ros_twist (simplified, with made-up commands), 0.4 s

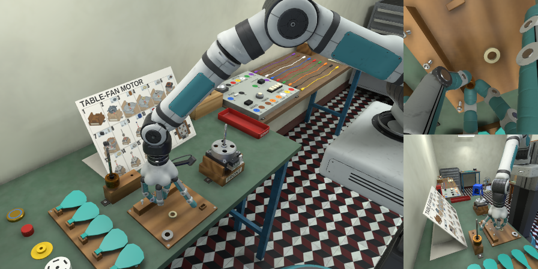R 529 384 57, -2 -1 -100, -18 98 -1, 8, tips 0 -12 146, 97 -31 142, 7 10 147, -8 10 146, -94 -31 143. Base. Camera 4 819 761, 54 -62 -57, -74 -68 4

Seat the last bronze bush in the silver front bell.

twist: {linear: {x: -0.001, y: -0.157, z: 0.107}, angular: {x: -0.10, y: 0.15, z: -0.64}}
gripper: {position: 0.000}
thumb: {thumb_x: 0.000, thumb_y: 0.000, thumb_z: 0.000}
index: {index_x: 0.000, index_y: 0.000, index_z: 0.000}
middle: {middle_x: 0.000, middle_y: 0.000, middle_z: 0.000}
ring: {ring_x: 0.000, ring_y: 0.000, ring_z: 0.000}
little: {little_x: 0.018, little_y: 0.007, little_z: 0.007}
cmd_vel: {linear: {x: 0.000, y: 0.000}, angular: {z: 0.000}}
